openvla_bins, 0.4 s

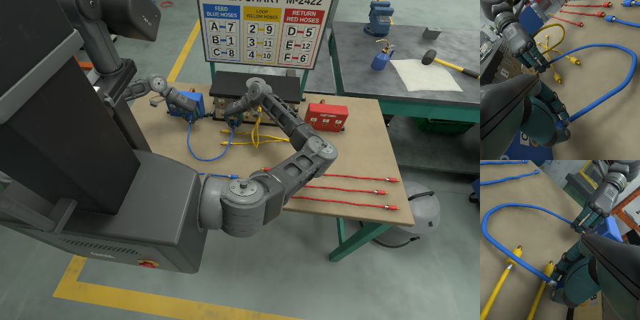R -29 -165 1070, -1 51 86, -99 -14 7, 11, tips 15 30 125, 24 55 125, 6 57 126, -10 43 56. L -230 -189 1087, 4 52 85, -99 -9 10, 11, tips 15 -31 124, 24 -56 125, 6 -59 125, -10 -43 55. Base. Camera 1652, 0 -58 -82

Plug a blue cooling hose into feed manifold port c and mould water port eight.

123 123 134 133 125 121 0 128 128 128 128 128 128 128 128 128 128 128 128 134 123 132 133 134 137 0 128 128 128 128 128 128 128 128 128 128 128 128 128 128 128
